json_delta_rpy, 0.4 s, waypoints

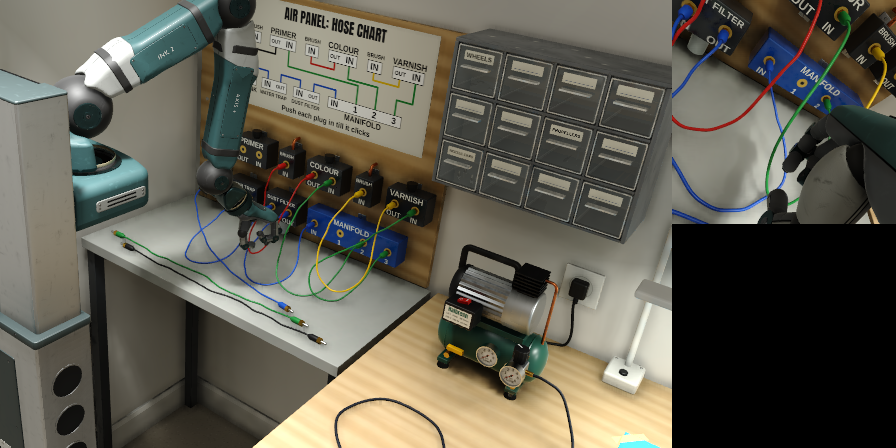R 423 -144 100, 5 -1 -100, 91 -41 5, 11, tips 17 29 106, 18 66 108, 6 44 74. Camera -746 -1068 897, 77 47 -43, 56 -82 10

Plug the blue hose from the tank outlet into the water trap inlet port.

{"arm": {"position": {"x": -29.1, "y": -78.8, "z": -24.5}, "rotation": {"roll": -19.3, "pitch": 8.2, "yaw": 13.0}, "thumb": {"thumb_x": -0.1, "thumb_y": -0.2, "thumb_z": 0.0}, "middle": {"middle_x": -0.3, "middle_y": -0.6, "middle_z": -0.3}}}
